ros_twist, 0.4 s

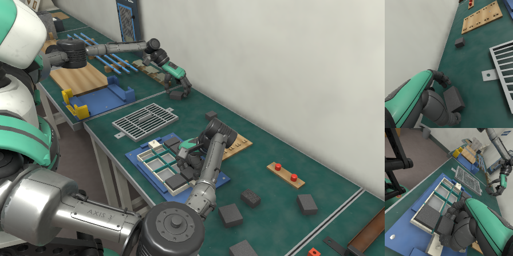R 462 -43 41, -3 1 -100, -25 97 2, 38, tips 15 19 124, 23 72 126, 6 72 125, -10 43 56, -22 42 51. L 615 451 28, 1 -1 -100, -74 67 -2, 68, tips 15 -5 124, 24 -88 125, 7 -88 126, -10 -40 66, -21 -39 59. Base. Camera 215 -658 670, 32 75 -58, 92 -40 -2

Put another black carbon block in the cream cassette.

right_twist: {linear: {x: 0.001, y: 0.000, z: 0.000}, angular: {x: 0.00, y: 0.00, z: 0.00}}
right_gripper: {position: 0.025}
right_thumb: {thumb_x: -0.004, thumb_y: -0.026, thumb_z: 0.005}
right_index: {index_x: 0.001, index_y: 0.012, index_z: 0.003}
right_middle: {middle_x: 0.000, middle_y: 0.014, middle_z: 0.004}
right_ring: {ring_x: 0.000, ring_y: 0.000, ring_z: 0.000}
right_little: {little_x: 0.000, little_y: 0.000, little_z: 0.000}
left_twist: {linear: {x: 0.000, y: 0.000, z: 0.000}, angular: {x: 0.00, y: 0.00, z: 0.00}}
left_gripper: {position: 0.059}
left_thumb: {thumb_x: 0.000, thumb_y: -0.012, thumb_z: 0.000}
left_index: {index_x: 0.000, index_y: 0.013, index_z: 0.000}
left_middle: {middle_x: 0.000, middle_y: 0.013, middle_z: 0.000}
left_ring: {ring_x: 0.000, ring_y: 0.000, ring_z: 0.000}
left_little: {little_x: 0.000, little_y: 0.000, little_z: 0.000}
cmd_vel: {linear: {x: 0.000, y: 0.000}, angular: {z: 0.000}}
